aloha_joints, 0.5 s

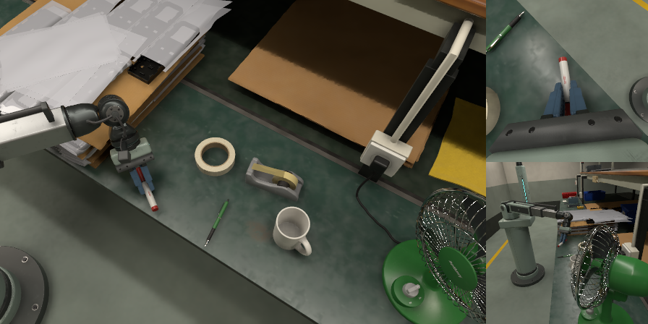R joints -57 86 112 138 -35 -86 -88, 561 564 21, 49 -30 -82, -53 -85 0, 16. Camera 984 319 909, -24 44 -87, 85 53 3
[-1.000, 1.503, 0.112, 0.138, -0.615, -1.503, -1.543, 0.17]

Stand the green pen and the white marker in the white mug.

[-0.963, 1.599, 0.113, 0.139, -0.570, -1.471, -1.368, 0.00]
